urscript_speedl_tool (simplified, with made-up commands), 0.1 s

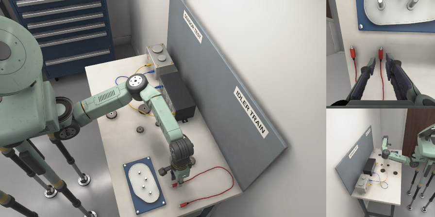R 100 1024 365, 3 99 -10, -36 10 93, 27. Base. Camera 1073, 3 81 59, 100 -4 0

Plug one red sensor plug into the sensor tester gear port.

speedl(in_tool([-0.014, -0.005, 0.063, -0.33, 0.41, -0.04]), a=5)
rq_move(198)
set_base([0.000, 0.000, 0.00])
